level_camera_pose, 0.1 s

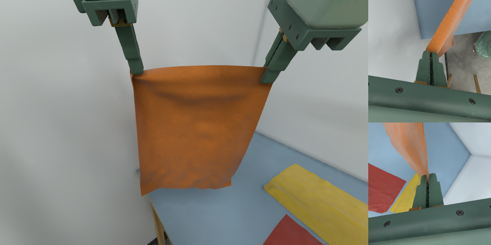R 145 38 243, 4 87 50, 5 -50 87, 2. L -84 26 257, 2 93 37, 19 36 -91, 2. Base. Head 3 29. Camera 1317, 0 48 88, 100 0 0
R536509311504587550505450587002 L479507314502593537519536409002 B500500500 E500500

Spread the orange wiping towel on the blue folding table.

R537509311504587550505450586000 L480506314501593537519536409000 B501502502
